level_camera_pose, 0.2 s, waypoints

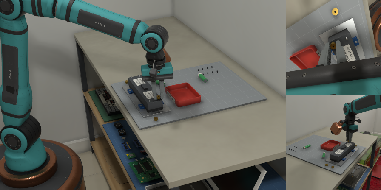R 1 823 1572, 0 100 0, -100 0 -8, 14. Camera 898, -3 46 89, 100 7 0
R500706643500600500400500492014

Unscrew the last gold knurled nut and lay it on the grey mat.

R500706643499600500425500434000
